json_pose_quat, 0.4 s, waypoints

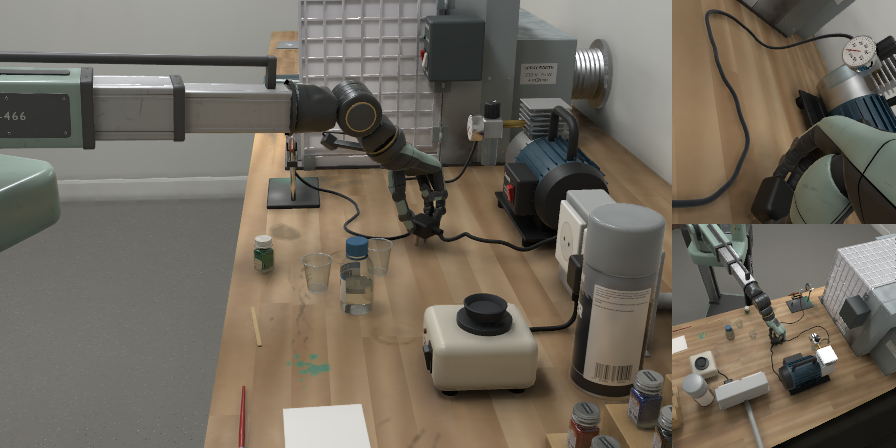R 634 476 928, 29 -12 -95, 37 93 -1, 38, tips 15 18 125, 24 71 126, 6 71 126, -10 40 66. Camera 1004 -724 1442, -37 85 -39, 92 40 -1
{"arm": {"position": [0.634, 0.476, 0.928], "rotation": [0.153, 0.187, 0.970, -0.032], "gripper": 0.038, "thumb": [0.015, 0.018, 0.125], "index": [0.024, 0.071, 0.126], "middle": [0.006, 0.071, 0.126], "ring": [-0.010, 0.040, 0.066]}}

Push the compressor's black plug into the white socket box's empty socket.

{"arm": {"gripper": 0.020, "thumb": [0.017, 0.039, 0.119], "index": [0.023, 0.061, 0.123], "middle": [0.006, 0.059, 0.122], "ring": [-0.010, 0.040, 0.064]}}
